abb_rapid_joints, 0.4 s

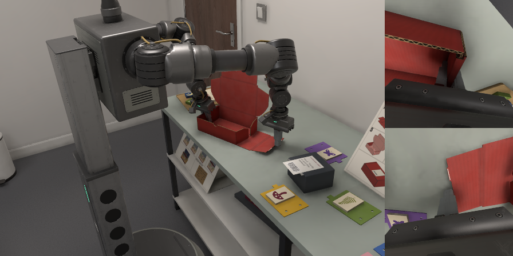R joints 87 19 -125 77 -54 4 -47, 567 -220 33, 0 0 -100, -30 95 0, 0. L joints 80 11 -120 108 -69 -34 26, 449 134 26, 28 9 -96, -30 95 0, 9. Torso joints 805. Base. Camera -274 -1158 809, 39 78 -48, 87 -48 -8
T_ROB_R: MoveAbsJ [86.7,19.2,-124.9,77.3,-54.2,4.4,-46.8], vmax, fine, tool0;
T_ROB_R: g_MoveTo 0.0;
T_ROB_L: MoveAbsJ [80.3,11.1,-120.4,108.0,-69.5,-34.2,25.6], vmax, fine, tool0;
T_ROB_L: g_MoveTo 9.0;
Set_torso [804.7];
Set_base [0.0,0.0,0.0];

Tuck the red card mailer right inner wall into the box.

T_ROB_R: MoveAbsJ [84.7,18.7,-125.4,74.5,-52.7,4.5,-48.4], vmax, fine, tool0;
T_ROB_L: MoveAbsJ [79.7,11.3,-120.5,106.9,-68.3,-34.3,24.1], vmax, fine, tool0;
T_ROB_L: g_MoveTo 5.9;
